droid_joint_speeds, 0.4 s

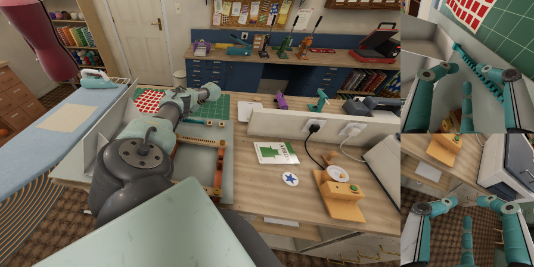R joints 23 47 -6 118 88 -91 103, 540 -296 1100, 65 38 -66, 63 -76 18, 40, tips 0 -28 147, 24 13 147, -24 14 147. L joints 59 55 -71 38 85 -123 -134, 349 738 979, -58 51 -63, 81 44 -38, 36, tips 0 26 147, 22 -13 147, -22 -13 147. Torso joints 504. Base. Head 57 46. Camera 69 69 1540, 37 59 -72, 84 -54 0

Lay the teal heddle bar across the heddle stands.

[0.00, 0.00, 0.00, 0.00, 0.00, 0.00, 0.00, 0.72, 0.000, 0.000, 0.000, 0.000, 0.000, 0.000, 0.000, 0.000, 0.000, -0.01, 0.01, 0.01, 0.04, 0.03, -0.04, 0.04, 0.74, 0.000, 0.000, 0.000, 0.000, 0.000, 0.000, 0.000, 0.000, 0.000, 0.000, 0.000, 0.000, 0.000, 0.00, 0.00]
